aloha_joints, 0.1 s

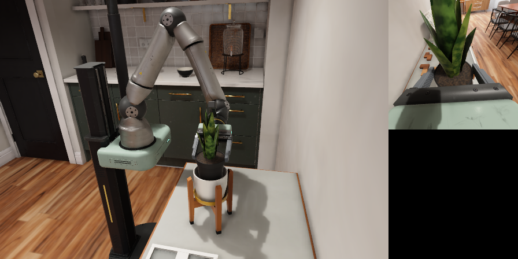R joints -20 25 -30 131 -80 55 -31, 414 -250 257, 0 -92 -39, -100 0 0, 93. Torso joints 540. Base. Camera 537 -948 677, -22 88 -42, 97 22 -4
[-0.351, 0.441, -0.532, 2.283, -1.391, 0.961, -0.539, 0.84, 0.540, 0.000, 0.000, 0.000]

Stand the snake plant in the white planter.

[-0.340, 0.518, -0.519, 2.289, -1.414, 0.927, -0.451, 0.75, 0.541, 0.000, 0.000, 0.000]
